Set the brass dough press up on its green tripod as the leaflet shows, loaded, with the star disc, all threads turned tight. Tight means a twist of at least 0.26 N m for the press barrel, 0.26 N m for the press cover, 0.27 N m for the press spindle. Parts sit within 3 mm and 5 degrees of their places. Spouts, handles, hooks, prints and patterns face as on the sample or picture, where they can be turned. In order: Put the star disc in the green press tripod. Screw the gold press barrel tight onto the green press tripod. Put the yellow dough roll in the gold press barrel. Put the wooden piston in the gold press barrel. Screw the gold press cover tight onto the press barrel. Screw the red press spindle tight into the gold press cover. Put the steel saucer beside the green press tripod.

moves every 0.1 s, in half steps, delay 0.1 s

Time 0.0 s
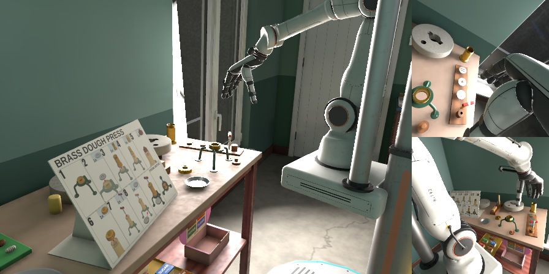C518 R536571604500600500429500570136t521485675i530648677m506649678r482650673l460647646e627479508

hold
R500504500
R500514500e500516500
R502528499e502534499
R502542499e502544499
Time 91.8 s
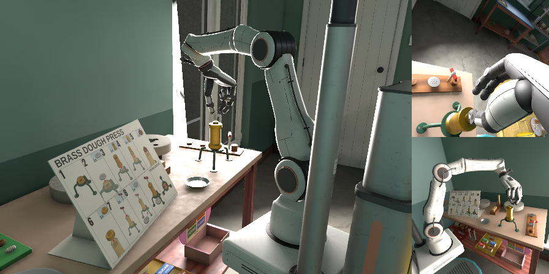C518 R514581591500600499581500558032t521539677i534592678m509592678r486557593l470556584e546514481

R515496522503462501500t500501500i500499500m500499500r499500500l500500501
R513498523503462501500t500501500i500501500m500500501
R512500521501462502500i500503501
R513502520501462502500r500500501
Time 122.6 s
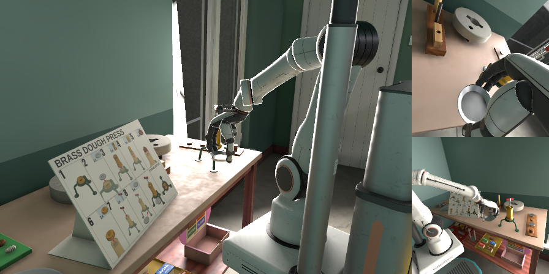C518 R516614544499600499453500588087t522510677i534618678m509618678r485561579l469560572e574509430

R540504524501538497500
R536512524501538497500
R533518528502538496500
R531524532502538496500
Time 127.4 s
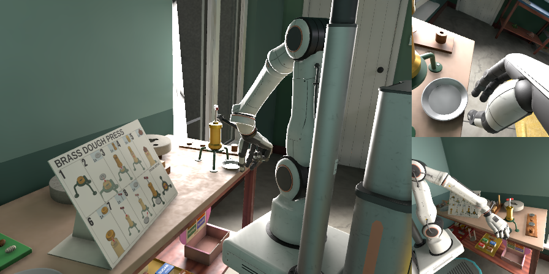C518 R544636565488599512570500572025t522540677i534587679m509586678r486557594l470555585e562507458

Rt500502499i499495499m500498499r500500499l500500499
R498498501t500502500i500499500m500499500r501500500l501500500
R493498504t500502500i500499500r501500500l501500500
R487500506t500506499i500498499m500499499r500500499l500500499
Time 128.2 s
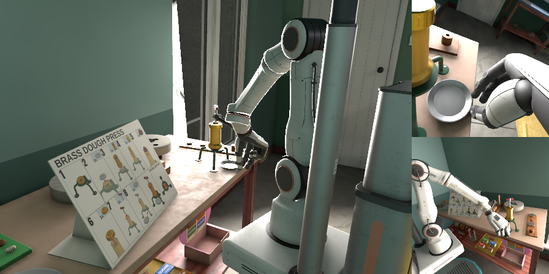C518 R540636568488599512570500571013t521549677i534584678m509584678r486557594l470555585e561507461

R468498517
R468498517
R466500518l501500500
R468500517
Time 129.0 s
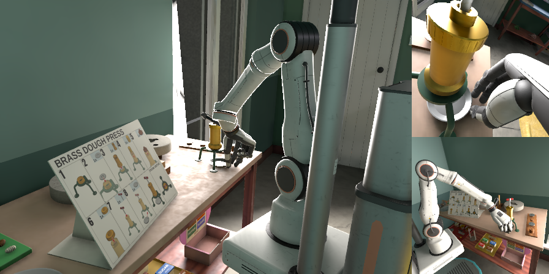C518 R529636574488599512570500571014t521549677i534584678m509584678r486557594l470555585e556508469

hold
R495498503
R487500506
R484500508
R485498510
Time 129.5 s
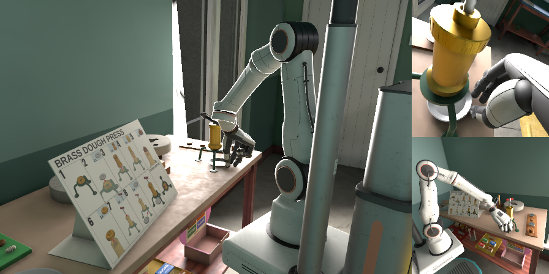C518 R528636575488599512570500572014t521549677i534584678m509584678r486557594l470555585e555509469

R487498509
R487500506
R491498504
R497498502
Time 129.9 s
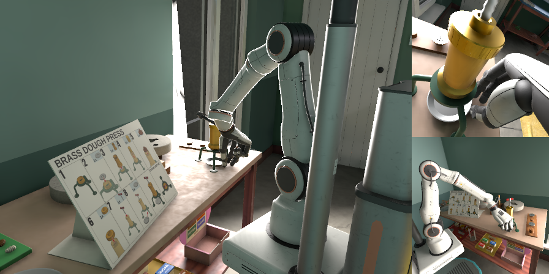C518 R525636576488599511570500571014t521549677i534584678m509584678r486557594l470555585e553509472

hold
hold
R519496489
R536492478
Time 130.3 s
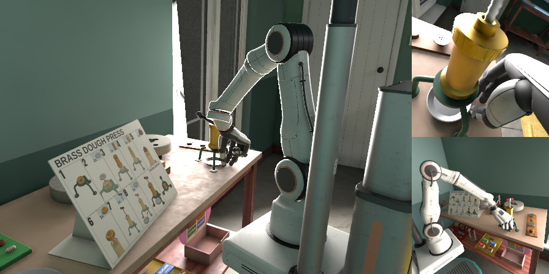C518 R524636577488599512570500572014t521549677i534584678m509584678r486557594l470555585e553510472

R545488474
R542490476
R526494485
hold
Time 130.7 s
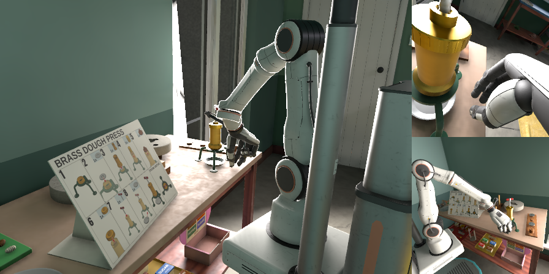C518 R533634572487598512570500572014t521549677i534584678m509584678r486557594l470555585e558508465

hold
hold
R512480492t500495500i500505500m500506500
R526458485t500489500i500511500m500511500
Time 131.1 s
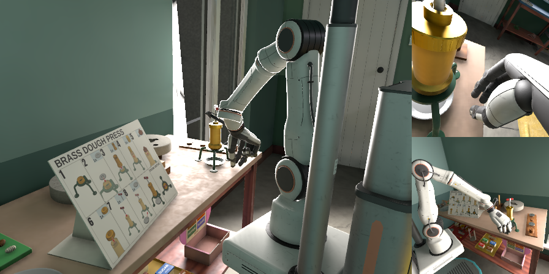C518 R534634571488599511570500572014t521549677i534584678m509584678r486557594l470555585e558508465

R539438479t500484500i500515500m500516500
R545432474t500482500i500517500m500517500
R541438475t500482500i500518500m500518500
R531452482
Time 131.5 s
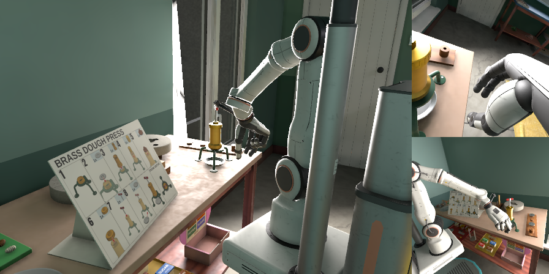C518 R542621567487598512570500572050t521531677i534602678m509602678r486557594l470555585e565506452

R516474492
hold
hold
hold
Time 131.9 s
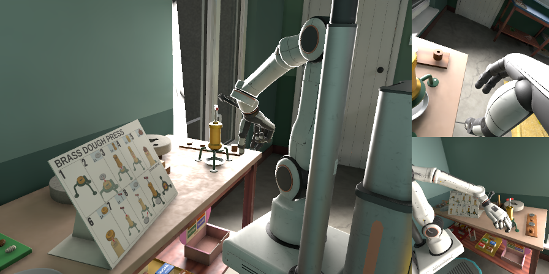C518 R545616565487599512570500572069t521521677i534612678m509612678r486557594l470555585e568507445

hold
hold
hold
hold
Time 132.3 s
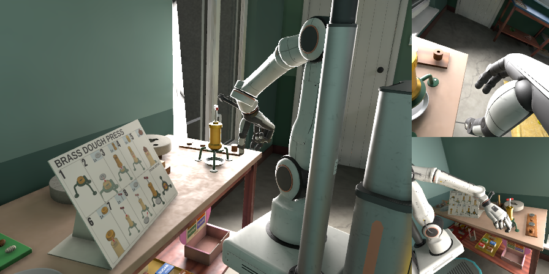C518 R545616565488599512570500572069t521521677i534612678m509612678r486557594l470555585e568507445

hold
hold
hold
hold
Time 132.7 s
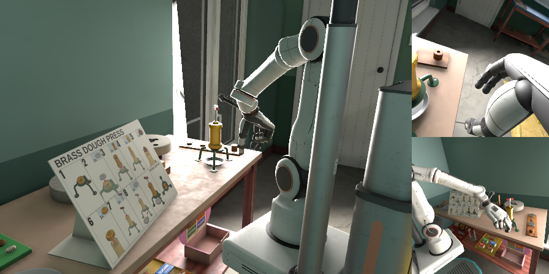C518 R545616565488599512570500572069t521521677i534612678m509612678r486557594l470555585e568507445

done
